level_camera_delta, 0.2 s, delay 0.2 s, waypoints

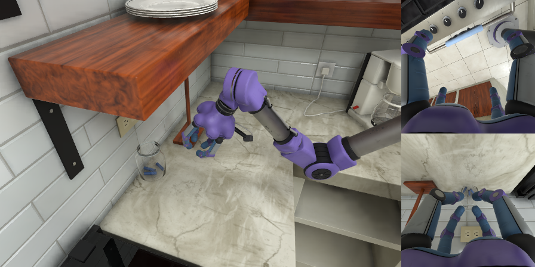R -22 531 652, -44 88 20, -85 -34 -40, 35, tips 0 -27 179, 27 0 179, 0 27 179, -27 0 179. L 218 427 -133, 0 100 0, -1 0 100, 195, tips 0 110 179, 110 0 179, 0 -110 179, -110 0 179. Camera 726, -1 60 80, 100 2 0

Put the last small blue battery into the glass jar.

done
